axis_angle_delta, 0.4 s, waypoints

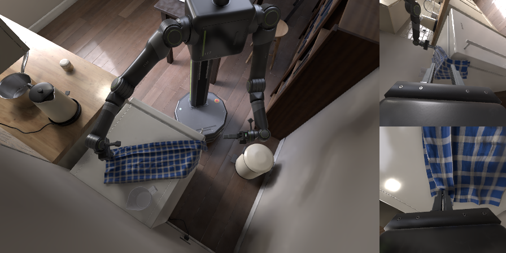R 436 -694 24, -1 0 -100, 100 -2 -1, 3. L 508 -45 56, -26 -95 -16, -21 22 -95, 37. Camera 836 -354 1103, -38 11 -92, 25 97 1

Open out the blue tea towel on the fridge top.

right position: -0.3 0.0 0.8; rotation: 0.41 -0.90 -0.16 0.1; gripper: 0.6
left position: -0.1 0.0 0.0
